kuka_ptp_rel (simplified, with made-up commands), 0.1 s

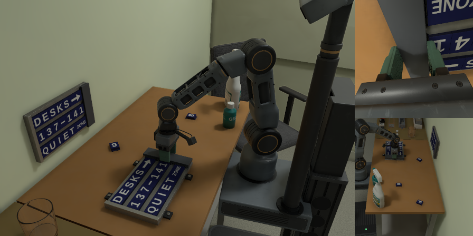R joints -22 5 122 0 52 28, 387 136 40, 1 1 -100, 10 99 1, 45. Torso joints 467. Base. Camera 111 970 690, 24 -84 -49, -96 -27 0

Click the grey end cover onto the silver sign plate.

PTP_REL {A1 0.02, A2 0.45, A3 0.03, A4 0.01, A5 -0.45, A6 -0.03}
GRIP(34.8)
